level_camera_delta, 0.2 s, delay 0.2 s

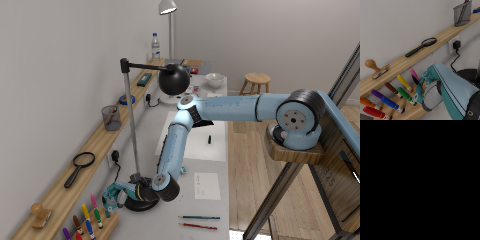R -260 701 531, -72 53 -45, -53 1 85, 1, tips 18 34 107, 18 56 108, 6 44 66, -10 42 59, -21 40 53. Camera 808, 0 55 84, 100 0 0

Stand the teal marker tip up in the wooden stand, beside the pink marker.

R500528500500500500499t500504498i500496498m500500500r500500500l500500500
